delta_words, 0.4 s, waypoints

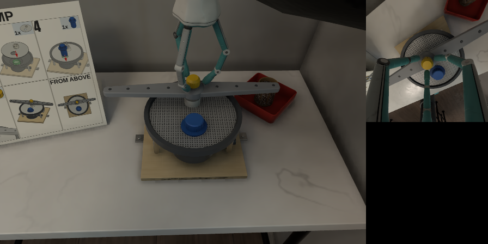R 28 398 473, 0 100 0, 53 0 -85, 40, tips 0 -26 199, 23 13 200, -23 13 199. Base. Camera 560, 1 75 66, 100 -1 0

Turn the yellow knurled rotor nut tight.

R right 1 cw 20 close 16t500508500i492495500m507496500 B500500500
